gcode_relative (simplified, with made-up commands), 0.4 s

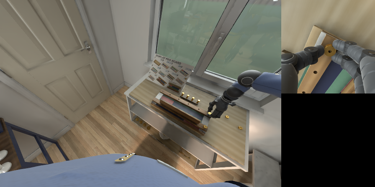R 623 -451 830, 0 0 -100, -100 1 0, 14, tips 0 -18 176, 15 18 177, -15 18 178. Base. Camera 131 10 1516, 63 15 -76, 23 -97 -1

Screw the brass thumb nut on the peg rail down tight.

G91 G1 X-0.5 Y-2.6 Z0.2 A0.2 B0.2 C-41.6 S0.1
